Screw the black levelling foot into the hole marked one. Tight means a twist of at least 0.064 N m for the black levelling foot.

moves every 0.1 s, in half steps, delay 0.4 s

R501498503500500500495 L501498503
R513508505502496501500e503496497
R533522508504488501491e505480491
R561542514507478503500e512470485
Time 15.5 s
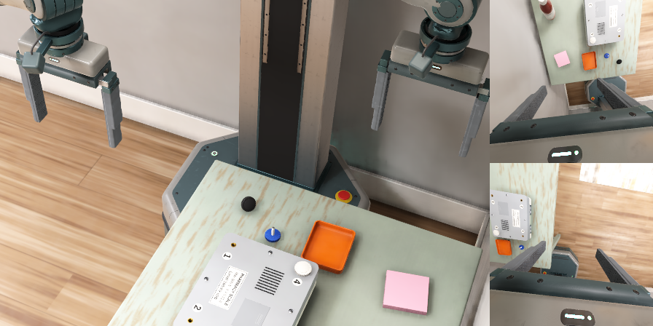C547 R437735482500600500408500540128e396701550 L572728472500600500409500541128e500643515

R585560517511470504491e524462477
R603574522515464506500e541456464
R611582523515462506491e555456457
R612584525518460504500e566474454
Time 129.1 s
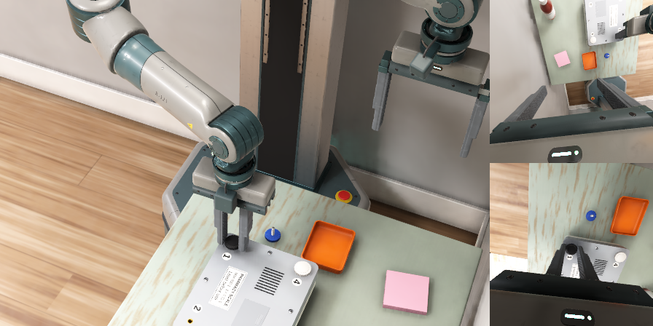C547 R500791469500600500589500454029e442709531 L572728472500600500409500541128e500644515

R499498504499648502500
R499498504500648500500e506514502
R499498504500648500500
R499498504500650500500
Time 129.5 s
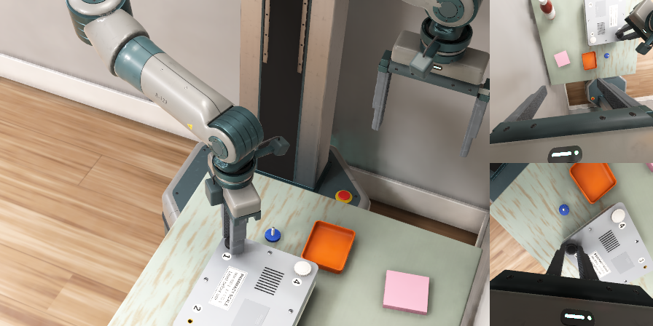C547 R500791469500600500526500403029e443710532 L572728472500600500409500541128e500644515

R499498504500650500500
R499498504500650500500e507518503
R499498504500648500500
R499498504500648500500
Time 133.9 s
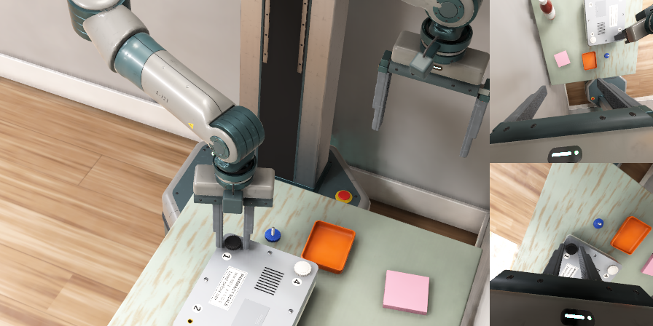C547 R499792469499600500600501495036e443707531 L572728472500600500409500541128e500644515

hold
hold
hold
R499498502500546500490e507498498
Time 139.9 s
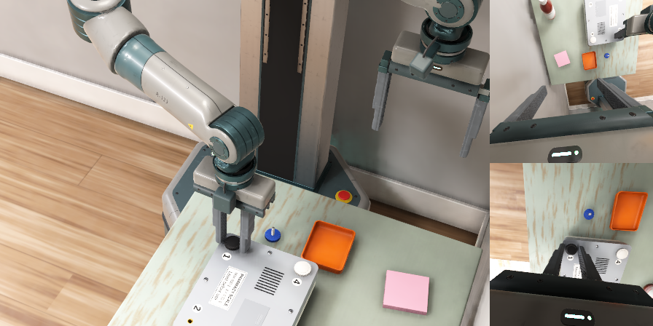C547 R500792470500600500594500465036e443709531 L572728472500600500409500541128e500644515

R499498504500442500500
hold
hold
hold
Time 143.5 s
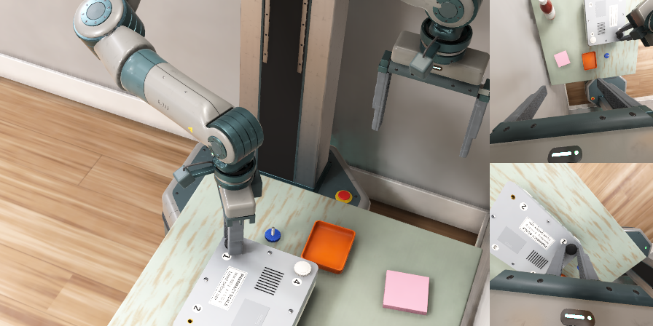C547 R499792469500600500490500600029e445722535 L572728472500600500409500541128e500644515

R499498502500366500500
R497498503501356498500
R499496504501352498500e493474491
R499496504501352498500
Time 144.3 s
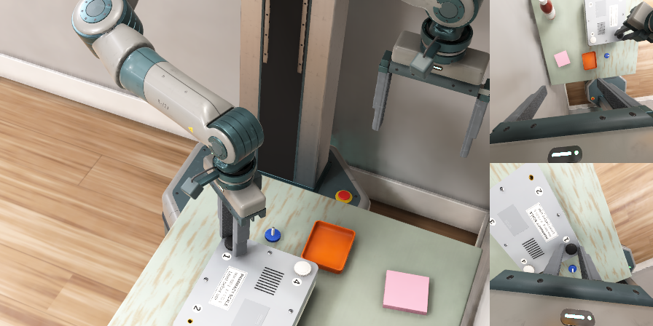C547 R500792470500600500441500581036e444721534 L572728472500600500409500540128e500644515

R499496504500352500500
R499496504500350500500
R499496504500350500500
R499498502500350500500e502480494
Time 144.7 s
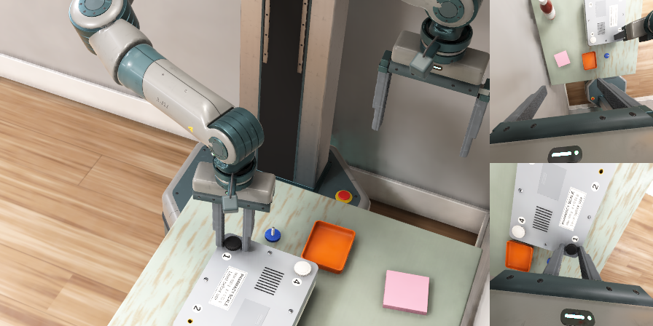C547 R500792469500600500402500521036e444717533 L572728472500600500409500541128e500644515

R499498502500352500500
R499498502500352500500
R501498503500352500500
R499496502500352500500
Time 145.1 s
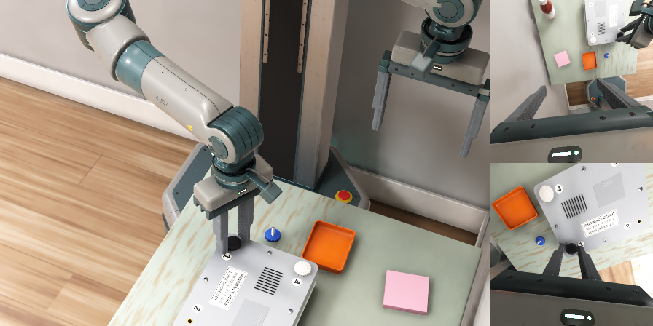C547 R499792470500600500425500434036e443714533 L572728472500600500409500541128e500644515

R499496502500352500500e503488497
R499496504500352500500
R499498504500350500500
R499498504500350500500e504486495
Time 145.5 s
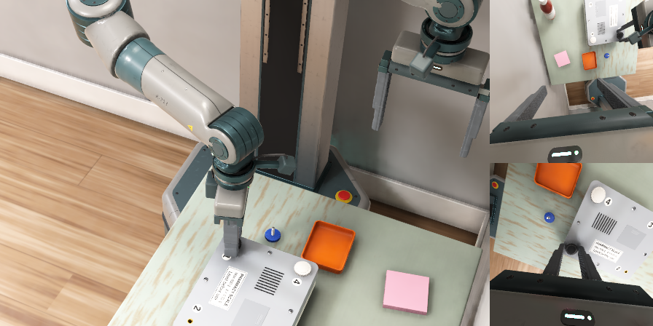C547 R500792469500600500498500400036e443712532 L572728472500600500409500541128e500644515

R499498502500352500500
R499498502500352500500
R499498502500352500500
R499498504501350498500
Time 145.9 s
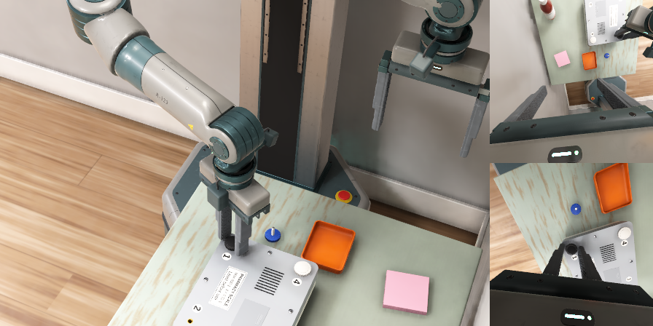C547 R499792470500600500572500431036e443710531 L572728472500600500409500541128e500644515

R500498504501358498500e503492497
R499498504500398500500
R499496502500442500500
R499496502
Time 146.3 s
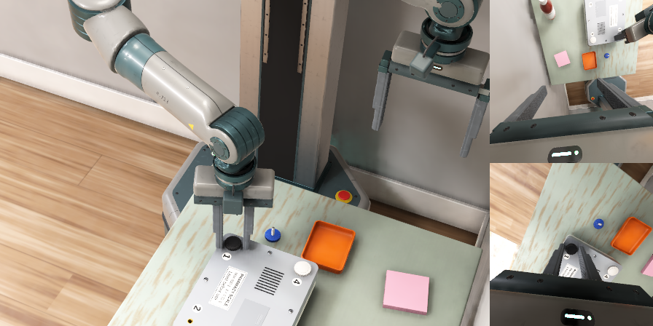C547 R499792469499600500600501506036e443708531 L572728472500600500409500541128e500644515

hold
hold
hold
hold
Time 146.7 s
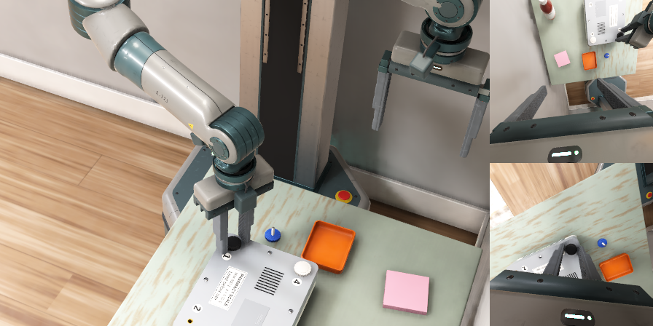C547 R500792469500600500582500557036e443706531 L572728472500600500409500541128e500644515

R499498504500546500490
R499498504500592500500
R499498504500628500500
R499498504500642500500e504510501
R499498504500646500496
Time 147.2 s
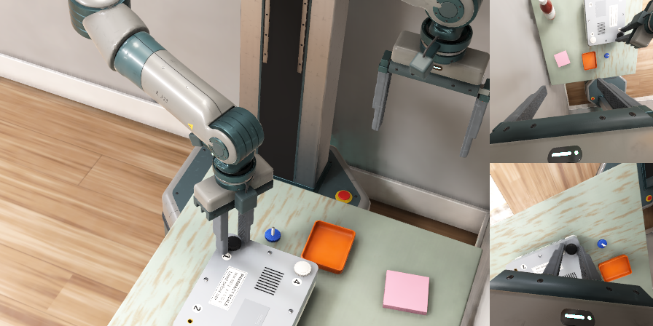C547 R500792469500600500582500557036e443706530 L572728472500600500409500541128e500644515

R499498504499648502500
R499498504499650502500e503510503
R499498504499650502500
R499498504500650500500
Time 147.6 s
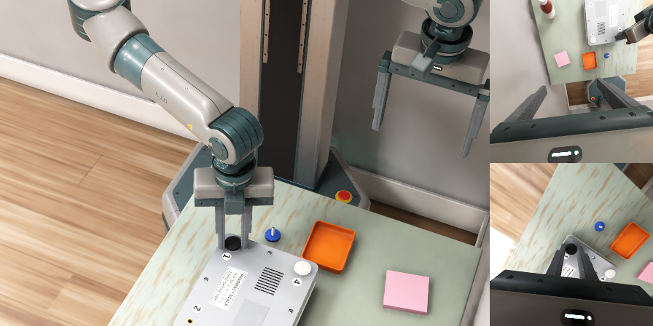C547 R500792469500600500600500494029e443708531 L572728472500600500409500541128e500644515

R499498504500648500500e506512500
R499498504500648500500
R499498504500648500500
R499498504500650500500
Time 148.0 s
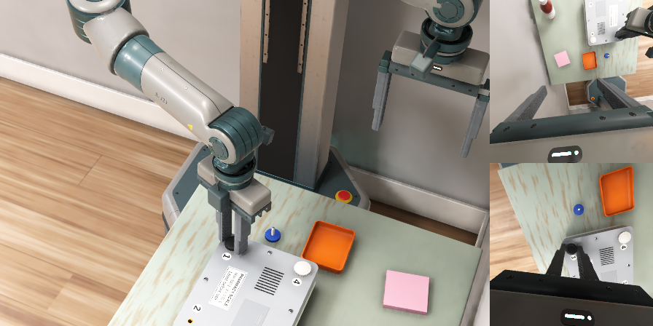C547 R500792469500600500563500422029e443709531 L572728472500600500409500541128e500644515

R499498502500650500500e507514503
R499498502500650500500
R499498502500648500500
R499498502500648500500e507514503
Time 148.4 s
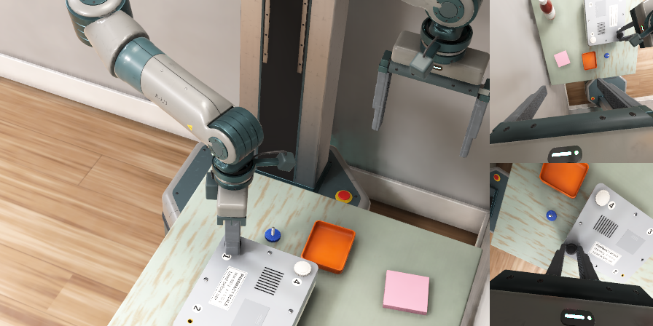C547 R499792469500600500486500401029e443711532 L572728472500600500409500541128e500644515

R499498504500648500500
R499498504500650500500
R499498504499650502500
R499498504500650500500e507518503
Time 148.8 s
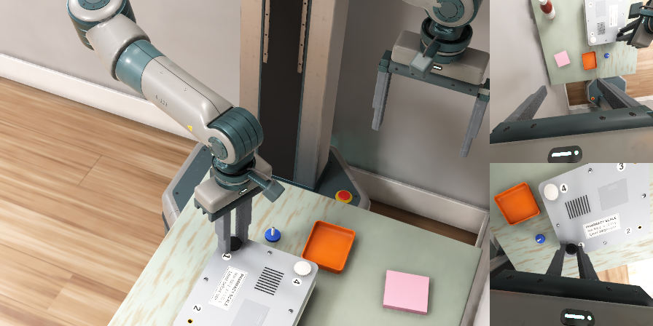C547 R500792469500600500417500444029e443714532 L572728472500600500409500541128e500644515

R499498504500648500500
R499498504500648500500
R499498504500648500500
R499498502500650500500e513520505
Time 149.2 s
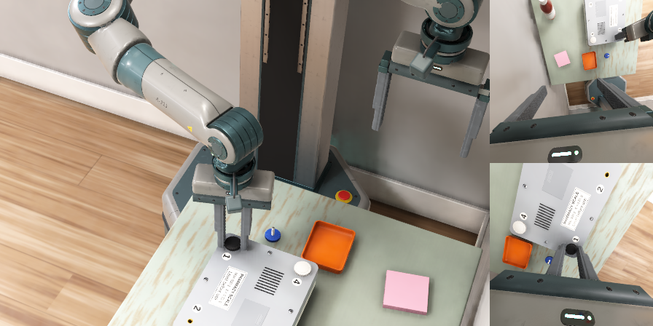C547 R500792469500600500401500513029e443717533 L572728472500600500409500541128e500644515

R499498504500650500500
R499498504500650500500
R499498504500634500500
R499498504500556500500e509506499
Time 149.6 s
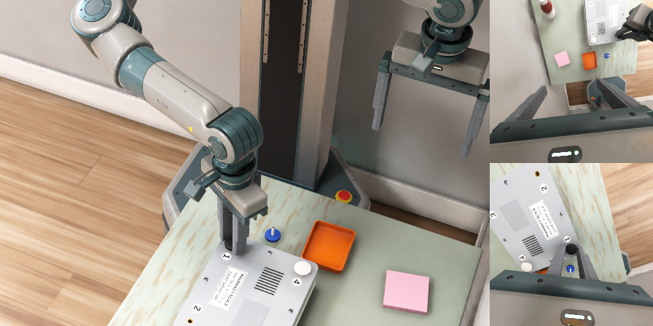C547 R500792469500600500451500587029e444720534 L572728472500600500409500541128e500644515

R499498504500468500510
R499498504500398500507
R499498502500366500500
R501498503500356500500e497474490
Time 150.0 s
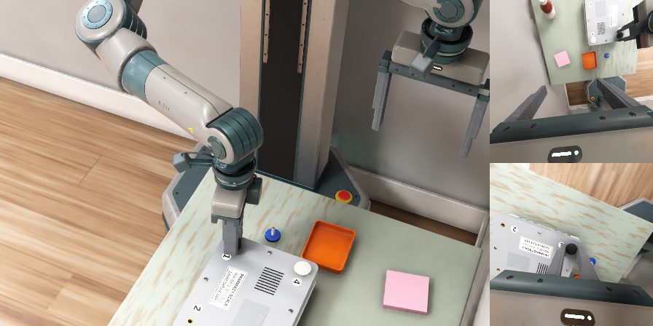C547 R500792469500600500527500596029e445724535 L572728472500600500409500541128e500644515

R499498502500354500500
R499496502500352500500
R499496504500352500500
R499496504500350500500e499476491
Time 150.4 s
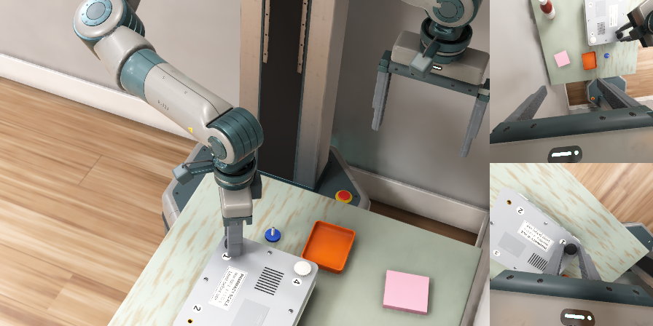C547 R499792470500600500478500598036e445722535 L572728472500600500409500541128e500644515

R500498504500352500500
R499498502500352500500
R499498502500352500500
R499498502502350501500e505478493
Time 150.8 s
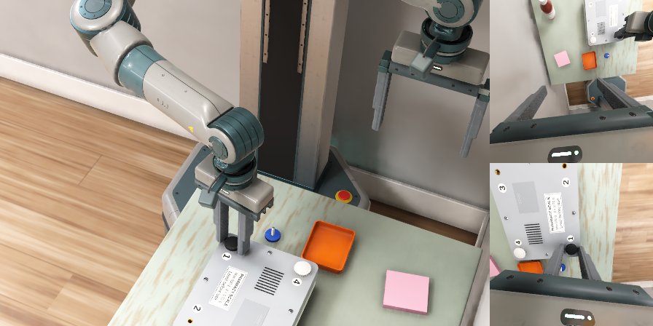C547 R499792469500600500414500550036e444719534 L572728472500600500409500541128e500644515

R499498504502350501500
R499496502500352500500
R499496502500352500500
R499498504500352500500
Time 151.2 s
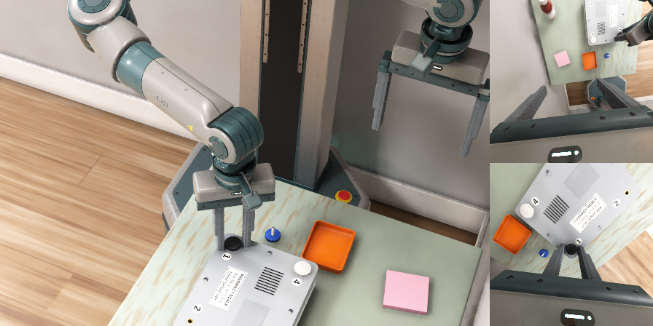C547 R500792469500600500404500471036e443715533 L572728472500600500409500541128e500644515

R499498504500350500500e501486496
R499498504500350500500
R499496502500352500500
R499498502500352500500
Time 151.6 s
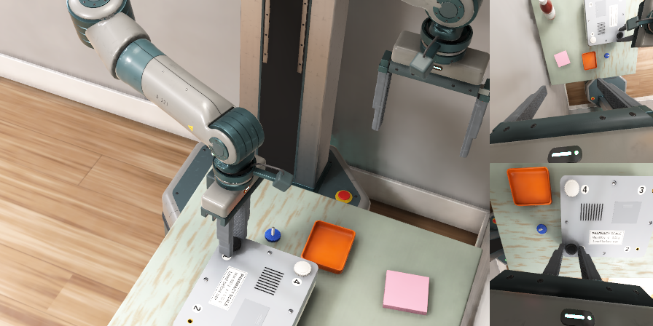C547 R500792469500600500457500410036e443712532 L572728472500600500409500541128e500644515

R499498502500352500500e503488497
R499498502500352500500
R501496503500352500500
R500496504500350500500
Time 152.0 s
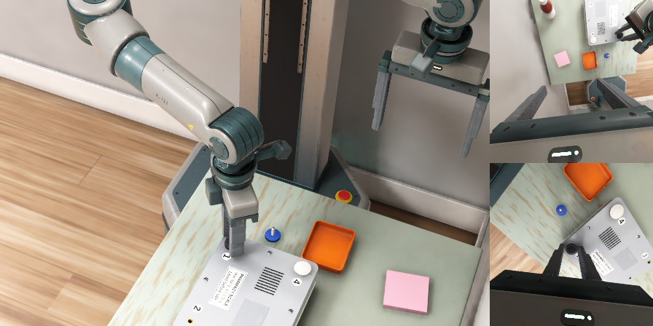C547 R499792470500600500538500407036e443710531 L572728472500600500409500541128e500644515

R499496504500350500500e504490495
R499498504501350498500
R499498502501360498500
R499498502500398500500
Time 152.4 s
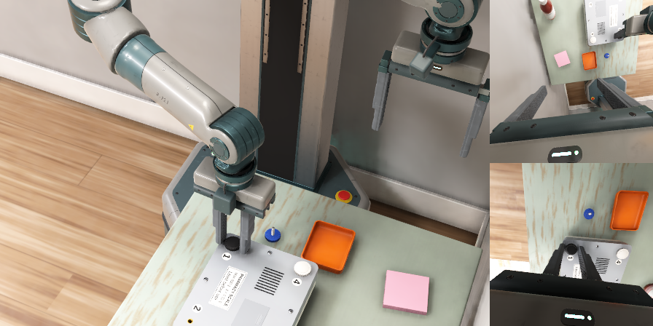C547 R500792469499600500589500455036e443708531 L572728472500600500409500541128e500644515

R499498502500442500500
hold
R499498504
hold
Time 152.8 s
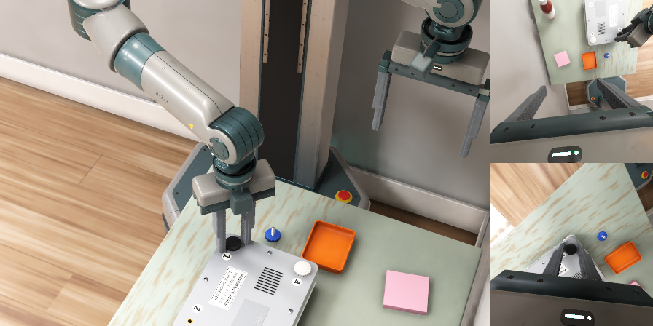C547 R500792470500600500594500535036e443707531 L572728472500600500409500541128e500644515

hold
R499498502500546500490
R499498502500592500500e504502501
R499498502500628500500
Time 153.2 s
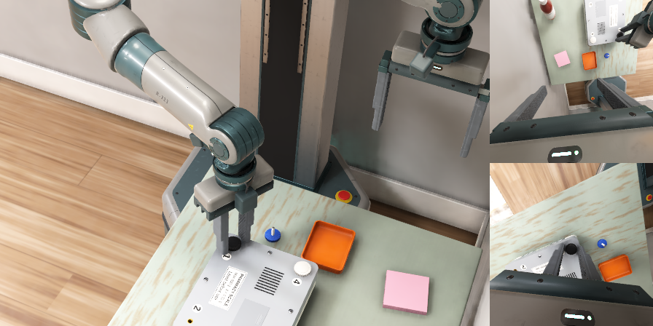C547 R500792469500600500582500558036e443707531 L572728472500600500409500541128e500644515

R499498502500642500500
R499498502500648500496
R499498502499648502500e503506503
R499498502499648502500
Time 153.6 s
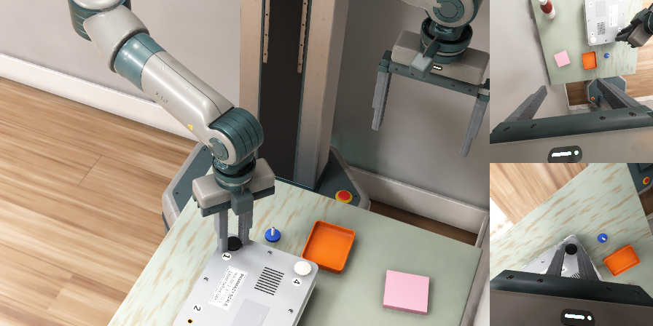C547 R500792470500600500595500533029e443707531 L572728472500600500409500541128e500644515

R499498502499648502500
R499498502499650502500
R499498504499650502500
R499498504500650500500e504512501
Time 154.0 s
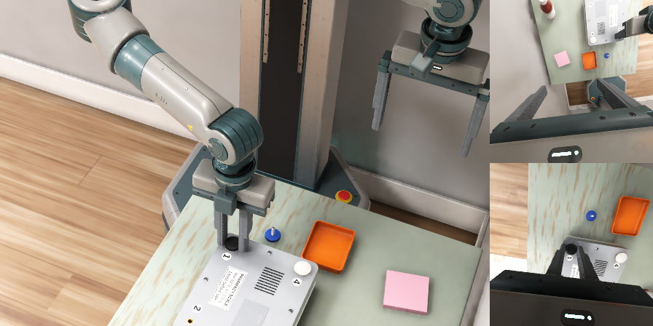C547 R500792470500600501589500454029e443709531 L572728472500600500409500541128e500644515

R499498504500648500500
R499498504500648500500
R499498504500648500500
R499498504500650500500e506514502
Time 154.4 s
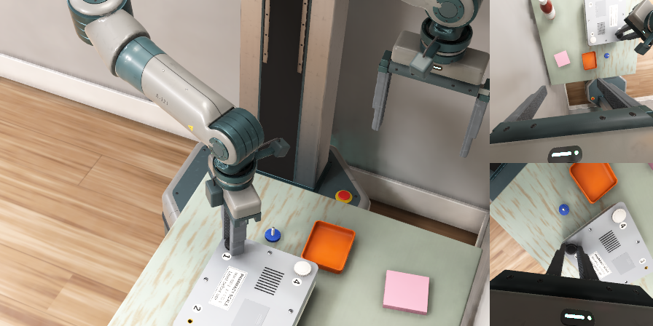C547 R500792469500600500536500407029e443710531 L572728472500600500409500541128e500644515

R499498504500650500500
R499498504500650500500
R499498504500648500500
R499498504500648500500e507516503
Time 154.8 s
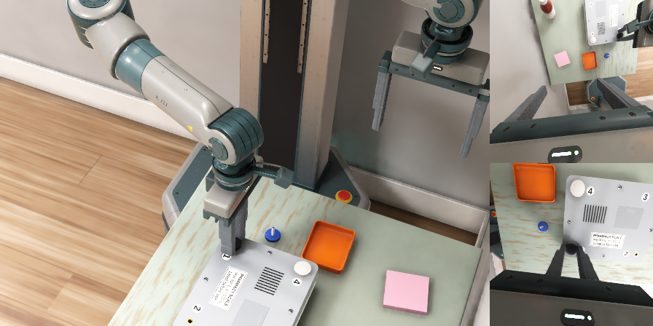C547 R500792469500600500447500415029e443712532 L572728472500600500409500540128e500644515

R499498504500648500500
R499498504500648500500
R499498504500648500500
R499498504500650500500e509518504
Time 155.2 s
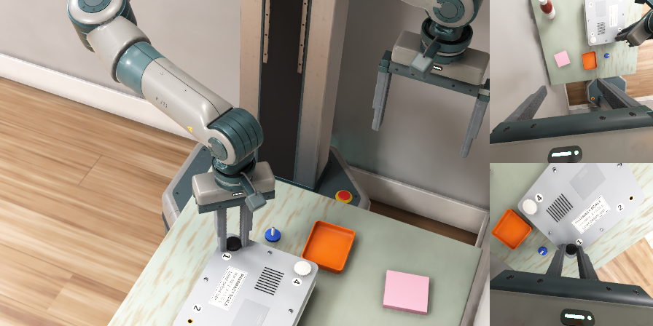C547 R500792469500600500402500483029e443715533 L572728472500600500409500541128e500644515

R499496504500650500500
R499496504500650500500
R499498504500648500500
R499496504500648500500e514520503
